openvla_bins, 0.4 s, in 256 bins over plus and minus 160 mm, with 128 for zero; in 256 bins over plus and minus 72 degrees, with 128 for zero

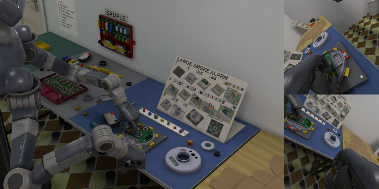R -36 275 1363, 0 85 53, 83 -30 47, 11, tips 17 28 106, 17 65 108, 6 43 74, -10 40 66, -21 39 60. L -57 168 1709, 4 86 51, -74 -32 60, 7, tips 24 -31 107, 18 -61 109, 6 -45 63, -10 -43 56, -22 -41 51. Base. Camera 1070, -1 -85 -53

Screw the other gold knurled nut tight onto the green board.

128 128 128 128 128 128 30 128 128 128 128 128 128 128 128 128 128 128 128 128 128 128 129 127 127 128 128 128 24 124 127 127 128 128 127 128 128 133 128 129 133 129 130 132 128 128 128
